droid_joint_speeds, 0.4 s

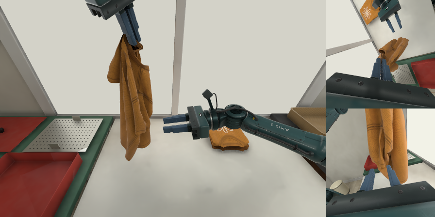R joints 64 46 -74 99 -33 40 -77, 465 -13 1049, 1 99 -17, 100 -1 -3, 35. L joints 119 24 -74 83 -83 101 -69, 493 69 1300, 40 -17 -90, -65 64 -41, 4. Torso joints 412. Base. Head 0 35. Camera 117 0 1357, 82 0 -57, 0 -100 0

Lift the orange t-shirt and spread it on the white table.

[0.05, -0.22, -0.08, -0.06, -0.10, -0.16, 0.09, 0.71, 0.00, 0.00, 0.00, 0.00, 0.00, 0.00, 0.00, 1.00, 0.000, 0.000, 0.000, 0.000, 0.00, 0.00]
